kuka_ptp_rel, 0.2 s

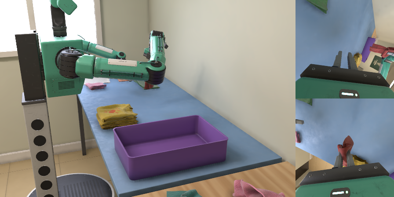R joints 81 18 -68 92 93 -99 42, 566 14 258, -13 22 -97, 50 -82 -26, 13. L joints 71 76 -92 97 141 -55 1, 537 361 105, 12 -79 -60, 9 -59 80, 20. Torso joints 635. Base. Camera -58 -1732 740, 31 89 -34, 94 -33 -2

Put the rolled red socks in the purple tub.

R: PTP_REL {A1 0.77, A2 4.69, A3 0.33, A4 2.56, A5 2.16, A6 -1.52, A7 -5.14}
R: GRIP(6.4)
